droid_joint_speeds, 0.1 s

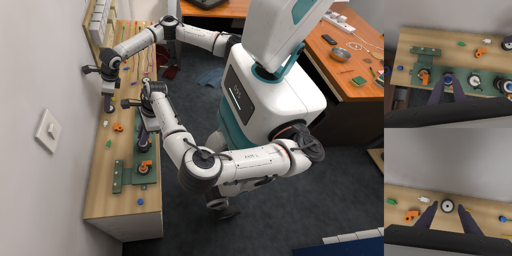R joints 87 44 -91 79 -102 75 -136, 608 -294 867, 25 -3 -97, -12 -99 0, 63. L joints 100 5 -99 90 84 -83 93, 475 -37 914, 26 4 -97, 13 -99 0, 21. Torso joints 327. Base. Camera 460 404 1617, -23 -53 -82, -96 26 10

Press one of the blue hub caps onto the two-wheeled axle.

[0.00, 0.00, 0.00, 0.00, 0.00, 0.00, 0.00, 0.51, -0.04, -0.02, -0.03, -0.01, -0.04, 0.03, 0.02, 1.00, 0.000, 0.000, 0.000, 0.00]
